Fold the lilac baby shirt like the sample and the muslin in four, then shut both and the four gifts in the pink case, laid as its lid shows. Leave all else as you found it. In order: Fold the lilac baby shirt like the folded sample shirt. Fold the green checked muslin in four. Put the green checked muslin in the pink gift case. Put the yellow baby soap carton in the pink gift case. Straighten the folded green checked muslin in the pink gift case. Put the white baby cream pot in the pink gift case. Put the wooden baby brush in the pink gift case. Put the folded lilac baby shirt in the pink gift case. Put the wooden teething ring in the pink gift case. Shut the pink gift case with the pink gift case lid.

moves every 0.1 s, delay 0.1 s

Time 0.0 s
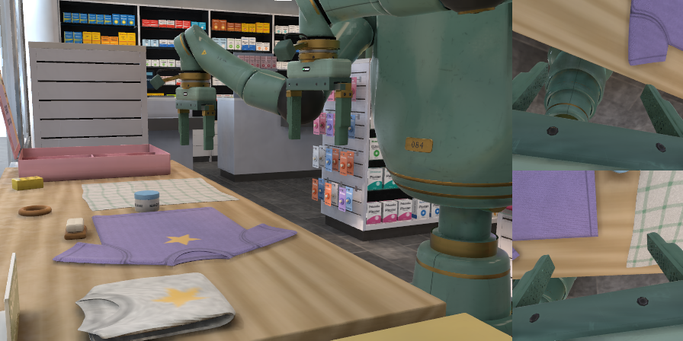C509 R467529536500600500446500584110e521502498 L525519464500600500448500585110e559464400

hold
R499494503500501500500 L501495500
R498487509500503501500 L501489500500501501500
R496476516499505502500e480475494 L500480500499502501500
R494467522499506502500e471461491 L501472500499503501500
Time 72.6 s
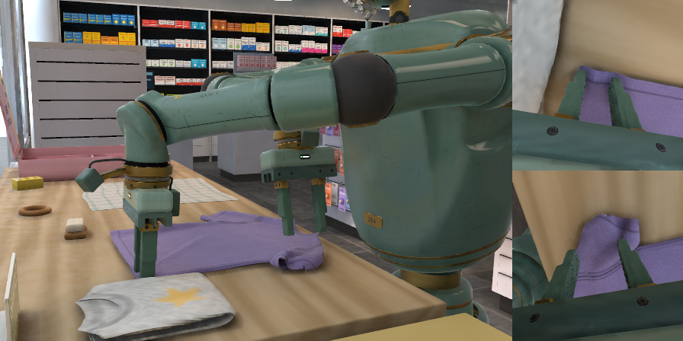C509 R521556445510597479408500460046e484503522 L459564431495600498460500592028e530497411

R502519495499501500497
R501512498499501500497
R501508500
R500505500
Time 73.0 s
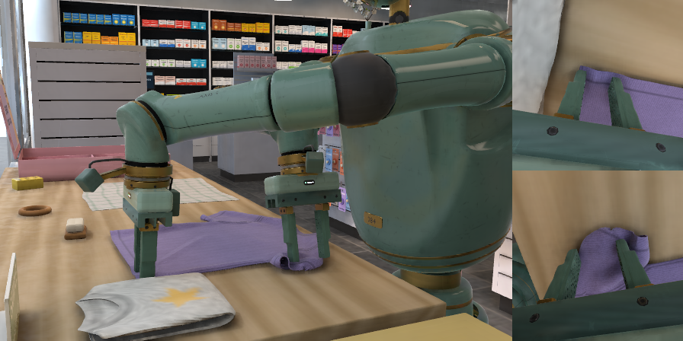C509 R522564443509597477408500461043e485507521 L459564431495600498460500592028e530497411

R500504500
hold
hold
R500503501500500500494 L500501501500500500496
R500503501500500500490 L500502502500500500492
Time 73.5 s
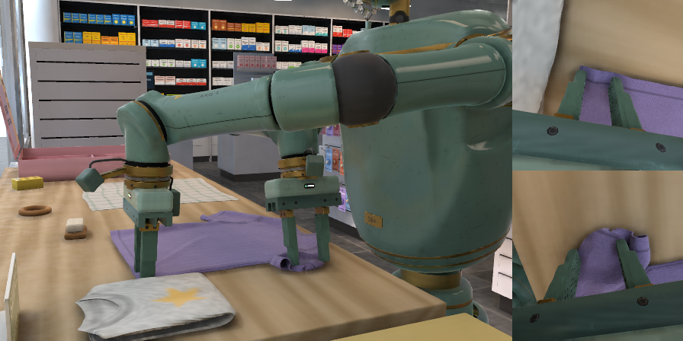C509 R522564443509597477408500461043e485507521 L459564431495600498460500592028e530497411

L499502502
R500503500501500500492 L499502502500500500495
L499502503
R500503500500500500493 L499502502500500500496
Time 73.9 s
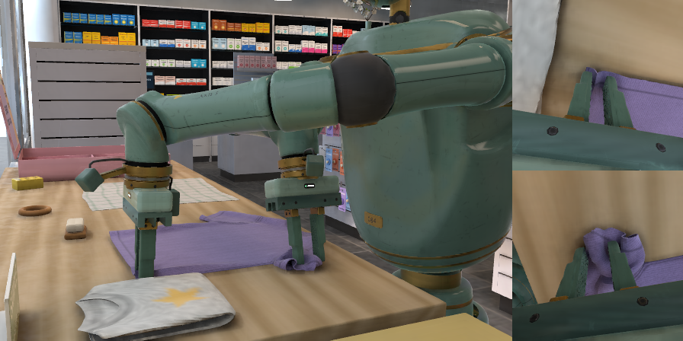C509 R522564443509597477408499461025e485507521 L459564432495600498460500592015e530497412

L499502503
R501503500500500499494 L499502502500500500494
L499502502500500500494
R501503501501500500497 L499502502
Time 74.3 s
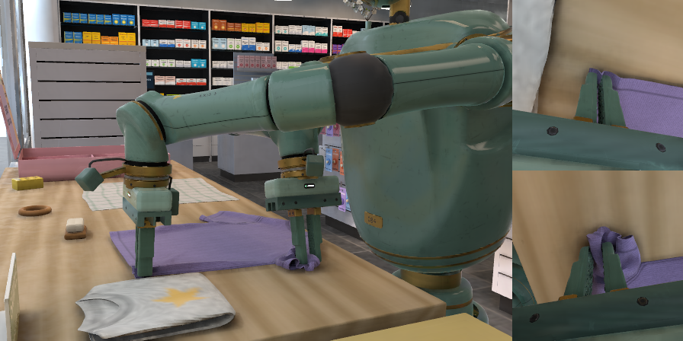C509 R522564443509597477408499461013e485507522 L458564433495600498460500592004e529497413

hold
hold
R501503500500500499494 L500502501500500500490
R501503500500500499494
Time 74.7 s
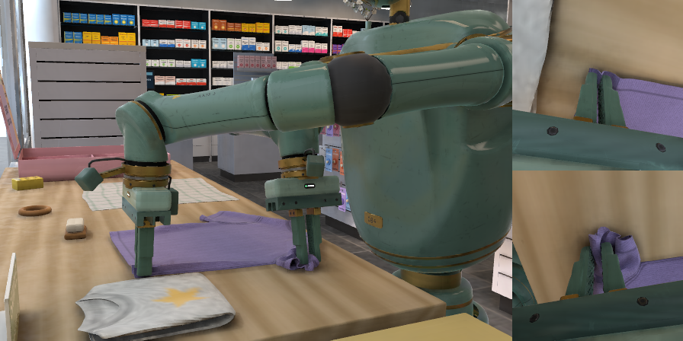C509 R522564443509597477408499461011e485507521 L458564433495600498460500592004e529497413

hold
hold
hold
R501503500500500500490
hold
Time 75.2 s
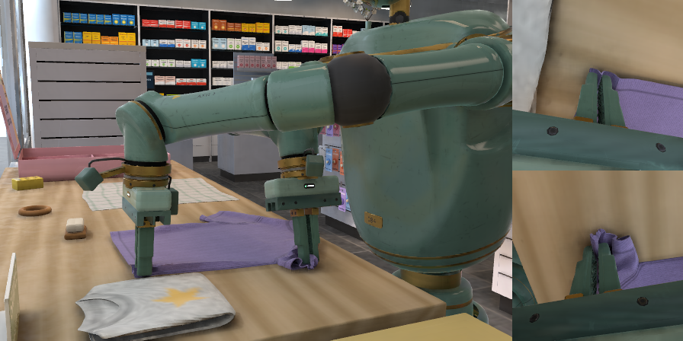C509 R522564443509597477408499461005e485507522 L458564433495600498460500592004e529497413

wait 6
R501500501 L500501501
R500497501500499499500 L500500501499500500500
R500492502499499499500 L500498501498500500500
R500488503498500499500 L500495502497500500500
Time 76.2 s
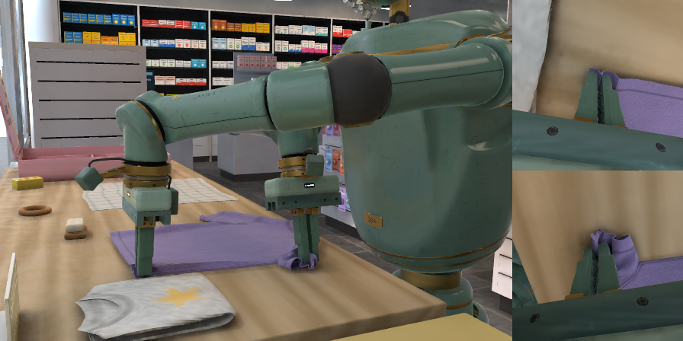C509 R522564443510597477408500460004e484507522 L458564433495600497460501592004e529497413

R499485505498500498500 L500493503496500499500
R498483507497500498500 L500492503496500499500
R497482509496500498500 L499492504496500499500
R496484511496500498500 L499492504495500499500
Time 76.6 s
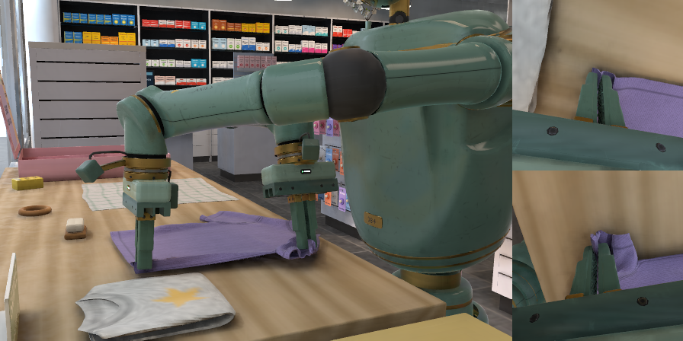C509 R521558445511596474408500460004e482505525 L458562434496600492460505592004e528495415

R495485513497500498500 L499492505495500498500
R495485515496500498500 L498493505495500498500
R494486519496500498500e489502526 L497493507495500499500
R492486523495500498500 L497492508494500499500
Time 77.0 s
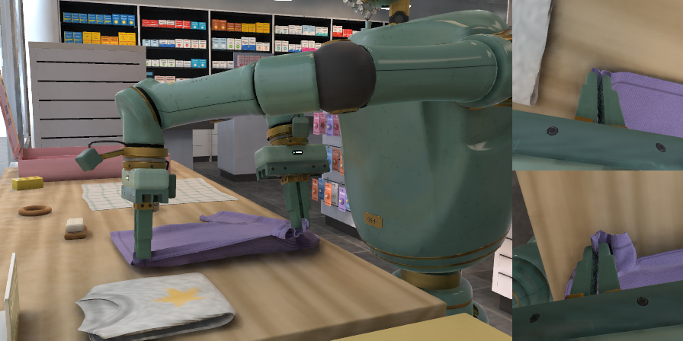C509 R518551451514593467408500461004e477503536 L457559436499599485461513591004e525493420

R491487525495500498500 L497492509494500499500
R491489526495500498500 L497493509494500499500
R491493525495500498500 L497496508494499499500
R492497523495500498500 L497498507494499499500
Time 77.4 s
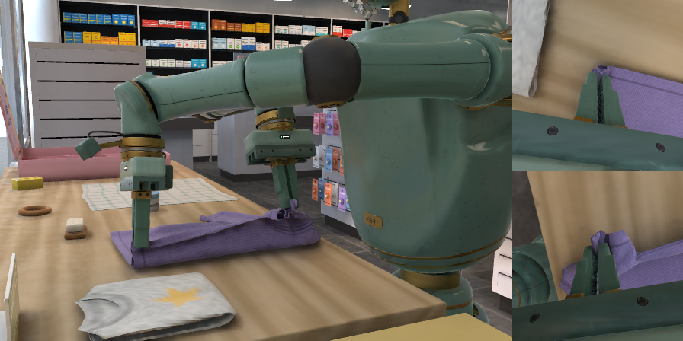C509 R515546460516591461408499461004e473504547 L456556439500598478461520590004e523491425

R492501523495499497500 L497499507494500499500
R492503523495499497500 L498500508494500499500
R492506522495500498500 L498502508493500499500
R493509521495500498500 L497502507493500499500
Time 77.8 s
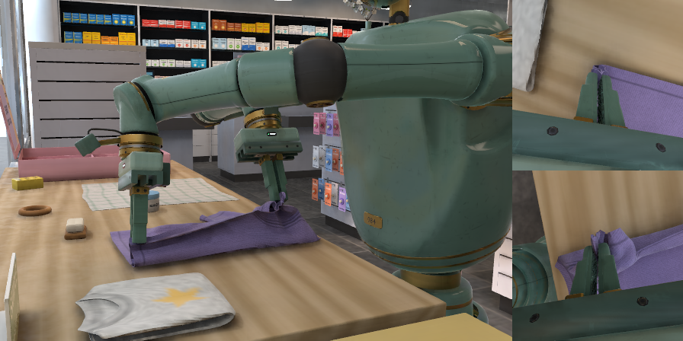C509 R511546470520586454408500460004e472508562 L455556443502595470461528587004e520492433

R494510520496500498500 L497502506494500499500
R494511518496500498500 L498503505494500499500
R495511515496500498500 L499503504494500499500
R495512512496500498500 L499504503494500499500
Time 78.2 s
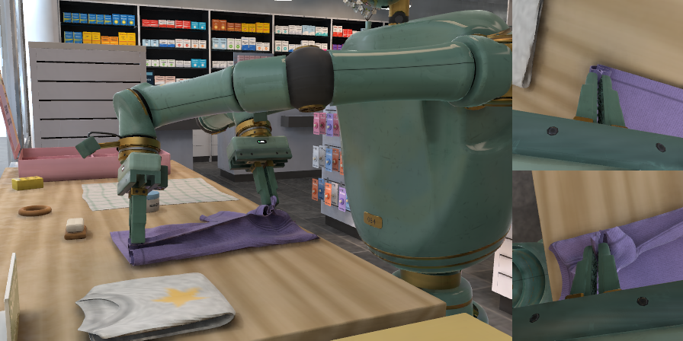C509 R507551479522582447408499461004e475515578 L453557446504592460461538584004e518494444

R496513511496500498500 L499505503494500499500
R497514510496500498500 L499506502495500499500
R498513508497500499500 L500506501495500500500
R499511505498500499500 L501505501496500500500
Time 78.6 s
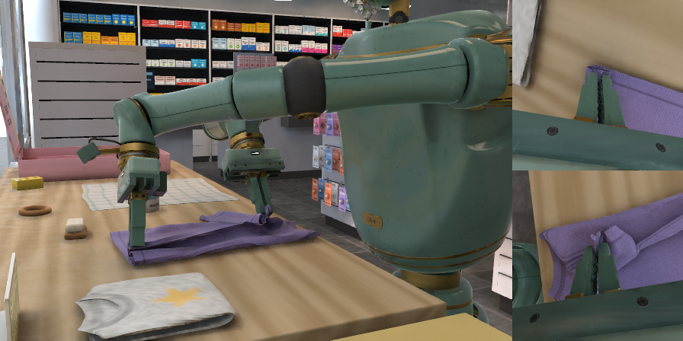C509 R506556483525578442408500461004e479519587 L453560447506589454461545581004e518498452

R500509503499500499500 L500504500497501500500
R500507502499500499500 L500503500
L500502500499500500500
R501501501
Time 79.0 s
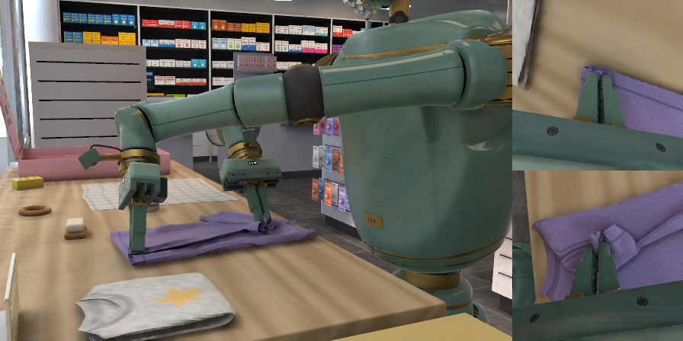C509 R505559484525577441408500461004e481521589 L453561447505587451462547580004e518499454

hold
hold
R501499500501500500514 L500498500501500501510
R501499500501500500530 L500497501502500501522
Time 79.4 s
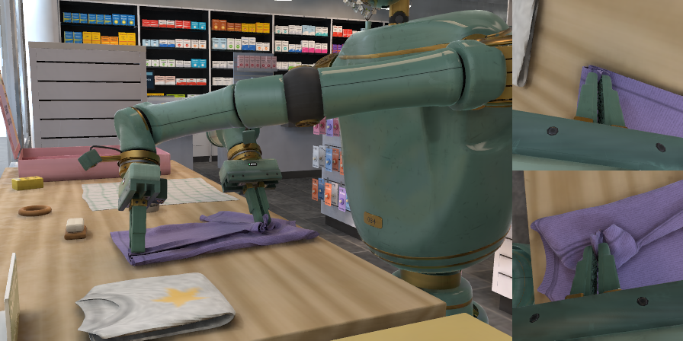C509 R505560484525576440408500461004e481521589 L453561447506587451462548579004e518500455

R500498500 L499497502504501502500
R500498501500500500511 L499497504506501503500
R499497502501500500500 L498497505508501503500
R499495504502500501505 L498498507508501503500
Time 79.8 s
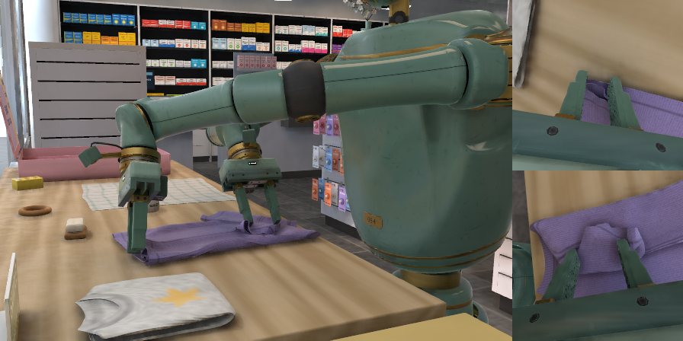C509 R505559484525577441408500461046e481520589 L452560448502590457461541582026e518496447

R498491506504500502500 L497498508508501503500
R498488508506500503500 L497498508508500503503
R497486509508500503500 L497498509507500503500
R497485509508500503500 L497498508505500503500
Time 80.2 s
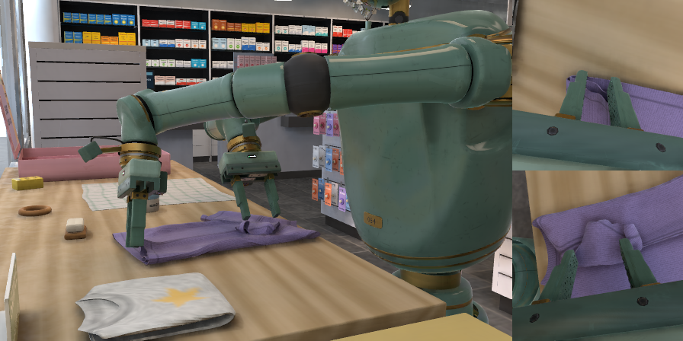C509 R504555487523581446408500461050e478515588 L451560451498594467460530587029e518495443

R498490506506500502500 L498498506
L499499502501500500500
hold
hold
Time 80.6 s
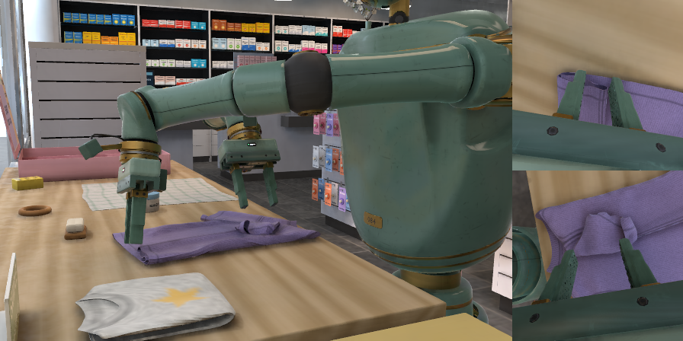C509 R503552489521585452408500461050e477511587 L450559453497595470460526588029e518495443

hold
hold
R495494506502502500500 L504491498503502500500
R489488514505505500496 L507482497505505500505e504483473
R483481521509508500500 L511471494507508500500
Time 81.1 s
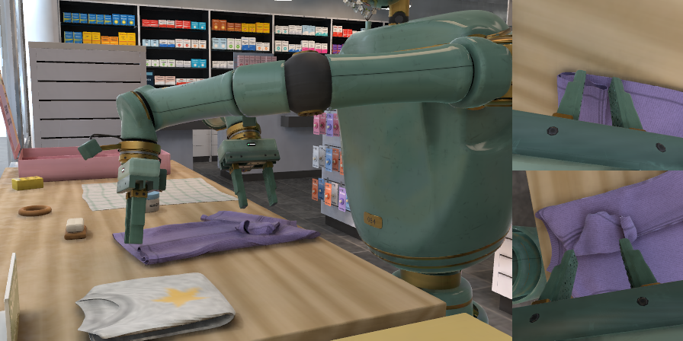C509 R502552490520586453408501462050e476510587 L450558453497596472461525589029e519494441

R478478526511511499494 L515465495509511499503
R474478524512513499500 L519467498509514498500
R473482520511514499500 L523474502507516497504
R473486515510514499500 L525480505505517497500
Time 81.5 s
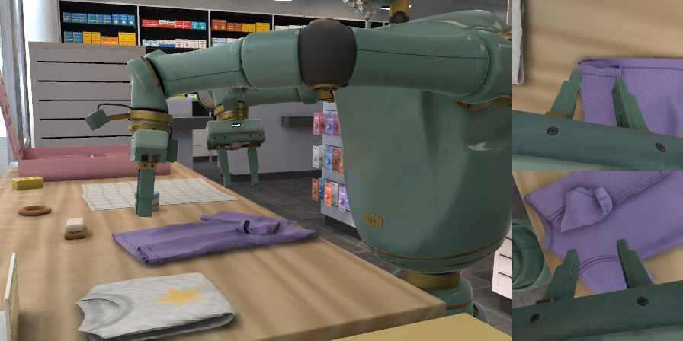C509 R493543500514592463403506476044e476500592 L456546451494598483475515596037e523485425

R472489511509515499496 L525483507504517497503
R472491507508516499500 L525487509503517497500
R473492506508516499500 L525489510502517497503
R473494504507516500500 L526491511502517497500
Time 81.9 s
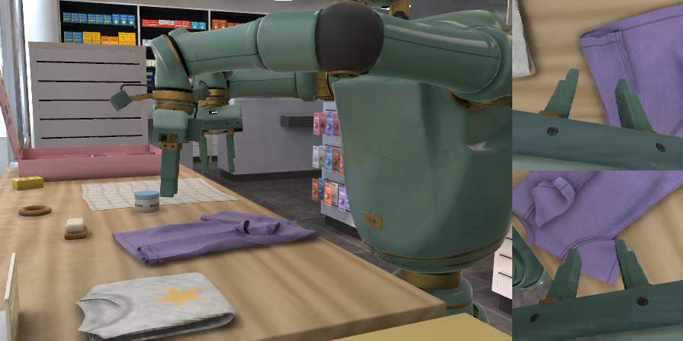C509 R480538505508596474400509502040e475491592 L467538454494599491503509600047e528481414

R473495502507516500497 L526491511502517497504
R474496500506517500500 L527491511502517497500
R475496499506517500500 L527491510501518497503
R477497497505517500500 L526491511501518497500
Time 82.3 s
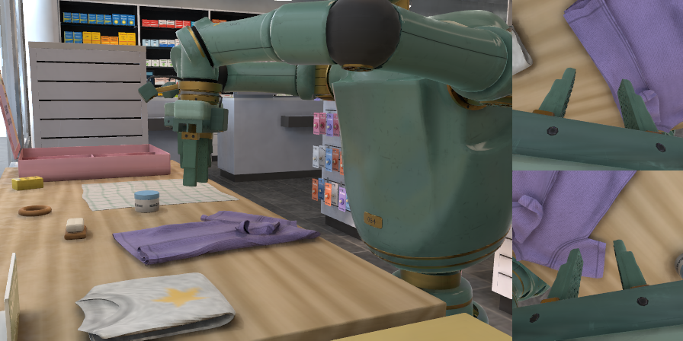C509 R468537505503598482404508527037e473486587 L478535459496600495527506596054e532479409

R478498495505517500497 L525491512502517497503
R479500492504517500500 L524492514502517498500
R480500490503517500500 L522492515502518498503
R481501489503517500500 L520493517502518498500
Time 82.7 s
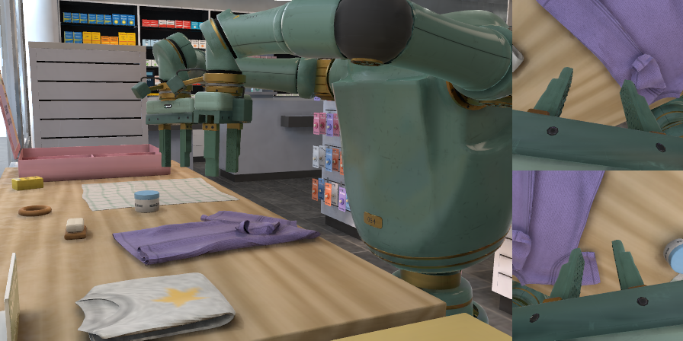C509 R460536503501599488412506547034e472484582 L487532463497600498548503588057e533478407

R482501487503518501497 L518495519501517499503
R484502485502518501500 L515497522501517499500
R485503483501517501500 L512497525502517499503
R485504483501517501500 L509499528502517500500
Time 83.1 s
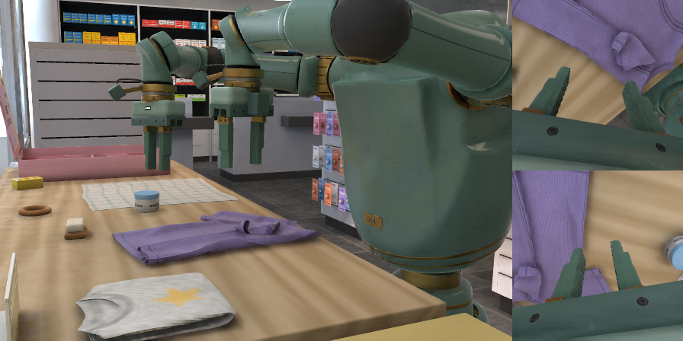C509 R452537498498600493427504568031e471482573 L494530471498600500569501573063e532478409

R485504482501518501497 L507500531502518501500
R486503481501518501500 L505501533501518501500
R487503482501517501500 L504501532501516501504e487510522
R489502486501514501500 L503501527502513501500
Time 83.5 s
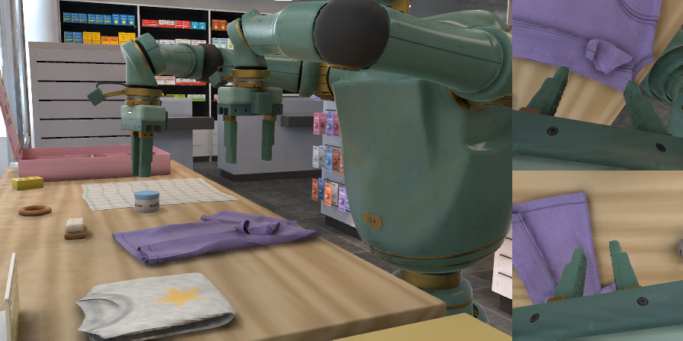C509 R446539490496600496447501585028e470481562 L497530484498600503585500553066e527480416

R492502489501510501500 L503500519502510501500
R496501494 L502500510
L501499504500502500500
R500499500499500500500
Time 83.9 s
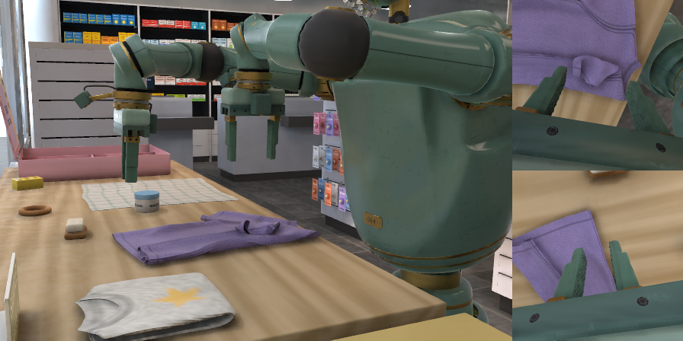C509 R442540485494600498460499592028e471481555 L498530492498600505592500540070e524483422

hold
R501499500500500500500 L501500500
R502501498 L502502499500503500500
R504502495500499500503 L504504499500508500500
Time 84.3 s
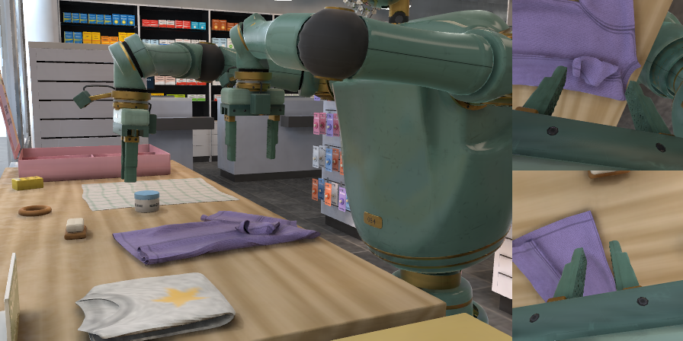C509 R442540485494600498460500592028e471481555 L498530492498600505592500539070e524483422

R506504492 L506506500499513500500
R507505490500499500503 L508507500499516500497
R508506490 L509508499499518500500
R509506489500499499500 L509509499499518500500
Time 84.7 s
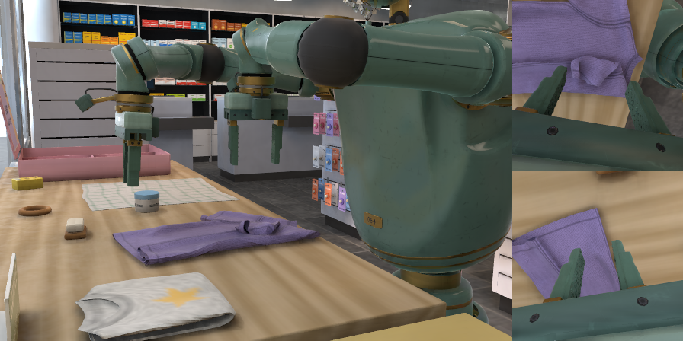C509 R444542482495600498459500591034e471482551 L501533492499600504598500520067e524487421

R508506489 L509509499499518500500
R508506490500499500505 L510508500499518500500
R508506490499498500500 L509508499499518500500e501516499
R508506489 L509508499499518500500
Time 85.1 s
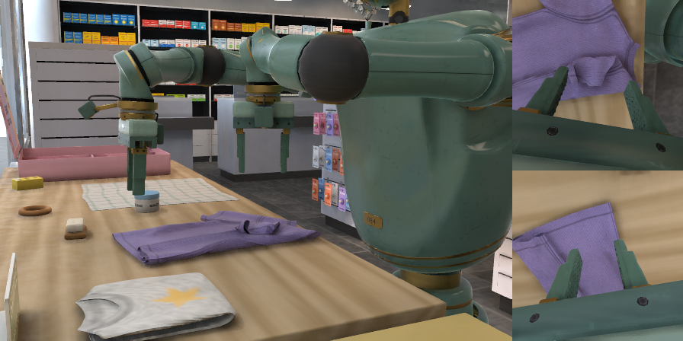C509 R447545478495600498458500591039e472483548 L504536492500600503600500497067e524491421

R508506489500499500500 L509509500499518500497
R508506489500499500504 L509509499499518500500
R508506490 L509509499499518500500
R508506489500499499503 L509509499499518500500
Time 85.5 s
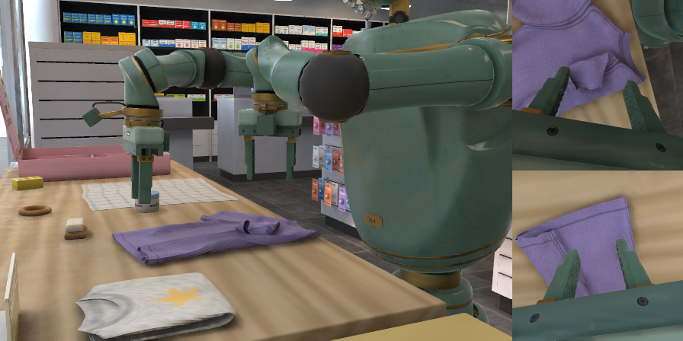C509 R450547473496600497456501590043e473485545 L507540491501600502596500471064e525497421

R508506489500498499500 L509508500499518500500
R508506489 L509508500499518500500
R508507490 L509508499499518500497e502516501
R507508491500499500503 L508509499499518500500e503517501
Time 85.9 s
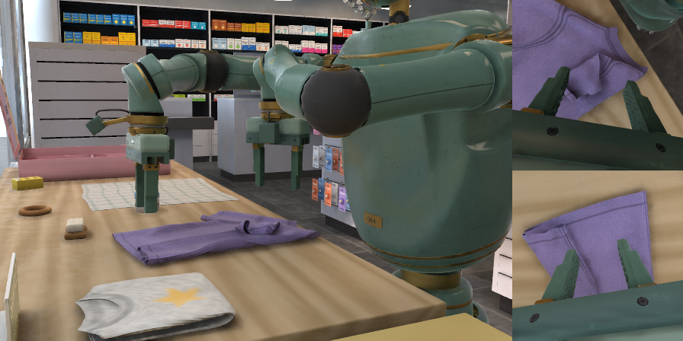C509 R454550469497600497455501589046e474487541 L511544491501600500584499446064e525501421

R506509491 L508510499499518500500
R505510493 L508510500499518500500
R505513495499499500500 L508512500499518500500
R502514497 L508515499499518500500
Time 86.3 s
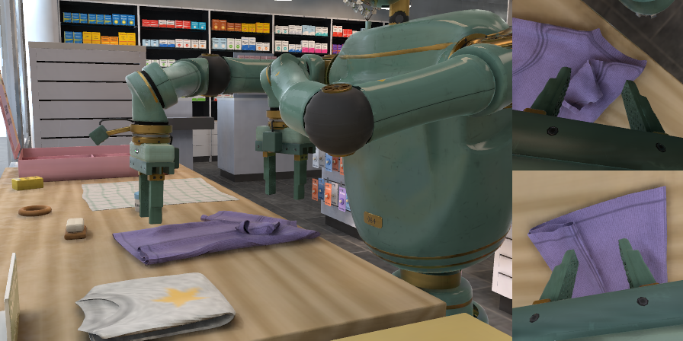C509 R456555465497600497454501589049e475490537 L515548491501600499565498424061e527509422

R501514499 L506522499500517500500
R501513500 L505527499500516500500e511533503
R500511500 L503526500500513500500e511531504
R500508500 L501521500499509500500e510524504
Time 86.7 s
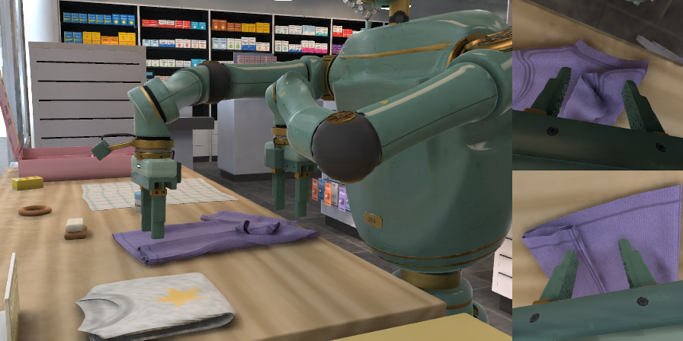C509 R457560464497600496453502588049e475493536 L517557490501600498547498412061e530518422

R500507501 L500515500
R501508501 L501511501500501500500
R501507500 L501507501500500500497
R501505500 L500505500500500500509
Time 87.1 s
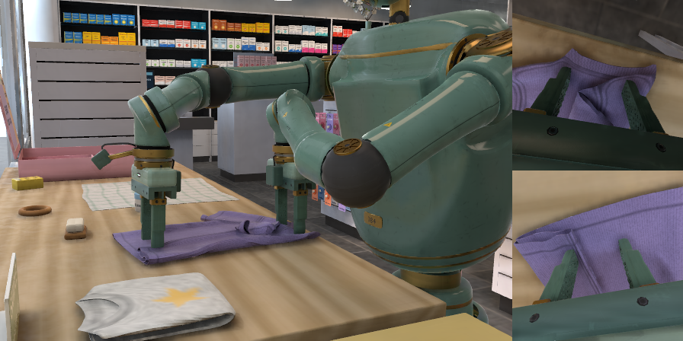C509 R457564464497600496453502588049e476496536 L517564490501600498540498408061e533526423

R500503500
hold
hold
hold
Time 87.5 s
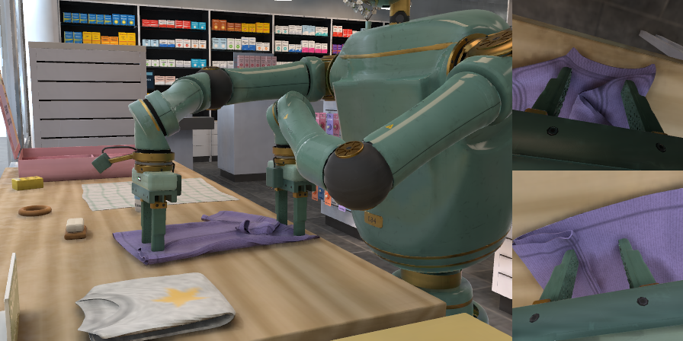C509 R457565464497600496453502588049e476496536 L517564490501600498539498408060e534526423

hold
R501502499501500500506 L501503499500500500506
R501502498501500500511 L501503497500500500511
R501502498 L502503496
R502502498500500500506 L502503496500500500506
R502502497 L502503496
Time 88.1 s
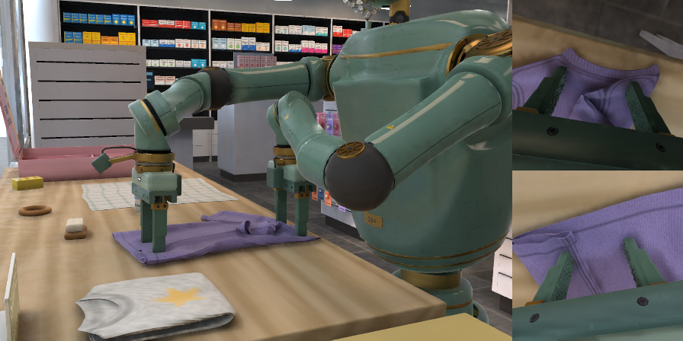C509 R457565464497600497453502588065e476496535 L517564490500600498539498408075e534526422

R502502497500500500505 L502503496500499499506
R502502497 L502503496
R502502497500500500506 L502503496500500499506
R502502496 L502503496
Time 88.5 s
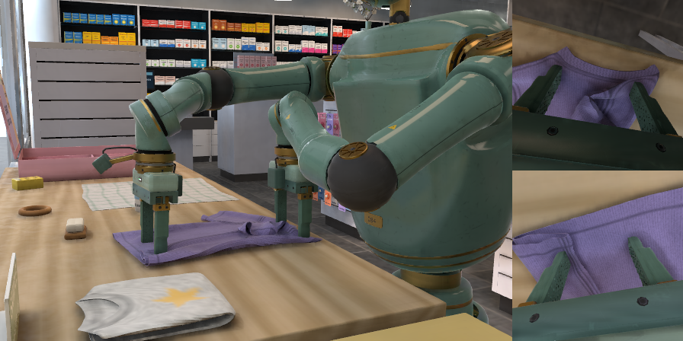C509 R458565462497600496453502588075e476496534 L518564488501600498539498408085e535526421

R502502497500500500505 L502503496500500500506
R502502497 L502503496
R502502497 L502503497
hold
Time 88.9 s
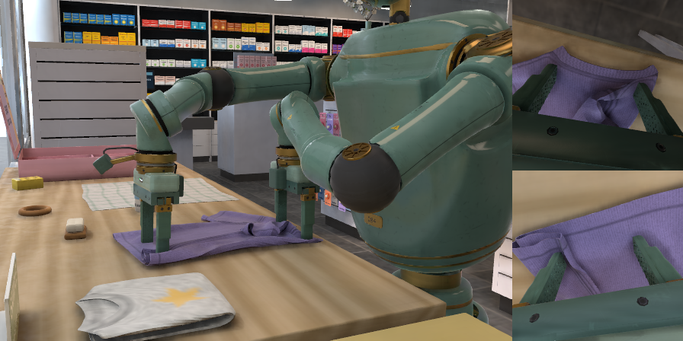C509 R458565461497600497453502588080e477496533 L518564487500600498539498408091e535526420

hold
hold
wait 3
R501499500 L501495498
R501496500 L501486499500498500497
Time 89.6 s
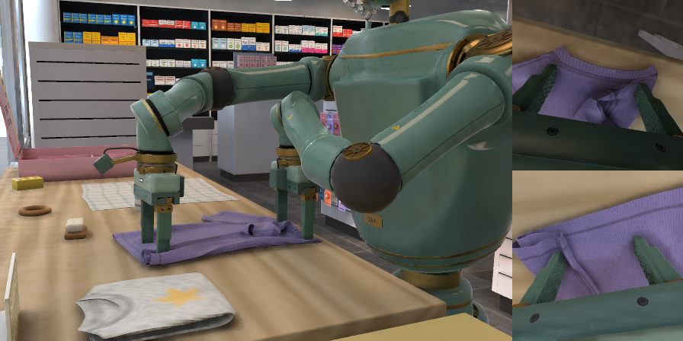C509 R458565461497600497453502588080e477496532 L518564487500600498539498408091e535526420

R500492500 L498477501500495500500
R500488500 L496472504501491499497
R500487501 L493477505501486499500e490479502
R500487501 L492485505502484500500
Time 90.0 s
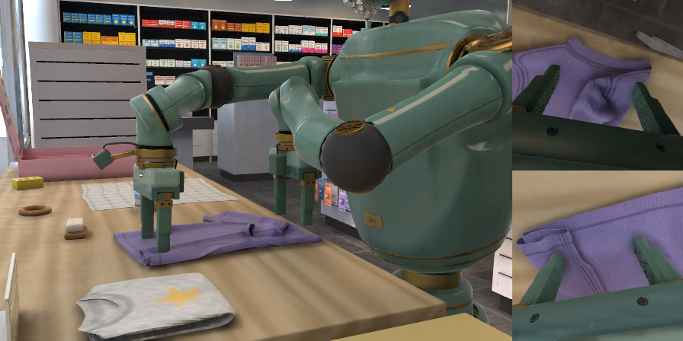C509 R458562461497600497453502588080e477495533 L517556487501600499545498411085e531517419

R500488501 L491491506502483500500
R500488502500500500495 L491493506502482499497
R498488504 L491494506502482499500
R497489505500500500491 L492494506502483500500
